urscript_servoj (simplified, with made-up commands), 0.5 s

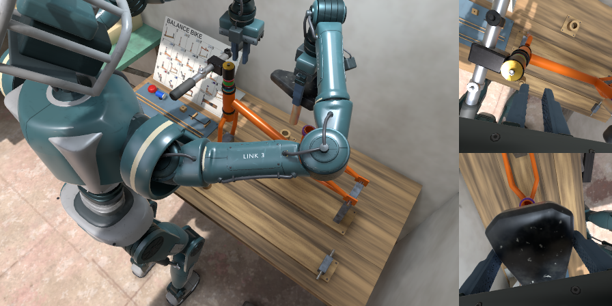R joints 118 62 -94 94 -75 110 126, 437 -354 508, -1 0 -100, -100 3 1, 96. L joints 114 -15 -94 51 -65 98 74, 455 -131 492, 0 0 -100, 14 -99 0, 20. Torso joints 459. Base. Camera -185 -549 1106, 47 33 -82, 58 -81 0
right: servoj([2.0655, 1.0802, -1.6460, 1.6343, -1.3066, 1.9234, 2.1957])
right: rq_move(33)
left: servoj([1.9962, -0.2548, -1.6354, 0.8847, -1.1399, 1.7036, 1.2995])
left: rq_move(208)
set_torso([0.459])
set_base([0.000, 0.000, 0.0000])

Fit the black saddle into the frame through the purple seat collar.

right: servoj([2.0602, 1.1000, -1.6449, 1.5667, -1.3429, 1.9407, 2.1043])
right: rq_move(56)
left: servoj([1.9964, -0.2539, -1.6354, 0.8869, -1.1400, 1.7029, 1.3004])
set_base([0.000, 0.000, -0.0003])
